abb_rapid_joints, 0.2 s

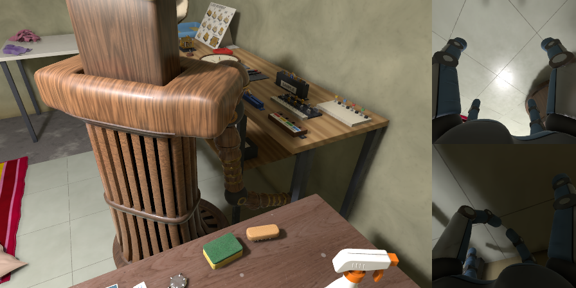R joints 63 2 -20 66 1 -68 -22, 389 -535 66, 0 0 -100, 93 -36 0, 21, tips 0 -21 163, 127 0 171, 0 20 162, -126 0 172. L joints -36 31 85 100 -32 -101 75, 549 461 371, 0 0 -100, 64 -77 0, 195, tips 0 110 179, 110 0 179, 0 -110 179, -110 0 179. Torso joints 10. Base. Camera -810 -516 1447, 79 28 -55, 34 -94 0
T_ROB_R: MoveAbsJ [62.7,2.2,-20.0,66.1,1.0,-68.1,-21.8], vmax, fine, tool0;
T_ROB_R: g_MoveTo 21.3;
T_ROB_R: Set_thumb [0.0,-21.0,162.7];
T_ROB_R: Set_index [127.1,-0.2,171.4];
T_ROB_R: Set_middle [-0.3,19.9,162.5];
T_ROB_R: Set_ring [-126.3,-0.1,171.9];
T_ROB_L: MoveAbsJ [-35.9,31.4,85.0,100.4,-31.8,-101.5,74.5], vmax, fine, tool0;
T_ROB_L: g_MoveTo 195.4;
T_ROB_L: Set_thumb [0.0,109.7,178.8];
T_ROB_L: Set_index [109.8,0.0,178.8];
T_ROB_L: Set_middle [0.0,-109.8,178.8];
T_ROB_L: Set_ring [-109.8,0.0,178.8];
Set_torso [9.5];
Set_base [0.0,0.0,0.0];

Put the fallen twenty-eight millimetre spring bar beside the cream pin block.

T_ROB_R: MoveAbsJ [64.1,-1.8,-18.4,71.7,-0.4,-70.0,-32.4], vmax, fine, tool0;
T_ROB_R: g_MoveTo 6.8;
T_ROB_R: Set_thumb [0.0,-18.2,160.7];
T_ROB_R: Set_index [126.8,-0.2,171.6];
T_ROB_R: Set_middle [-0.3,16.1,160.3];
T_ROB_R: Set_ring [-126.4,-0.1,171.8];
Set_base [-0.1,0.2,0.0];
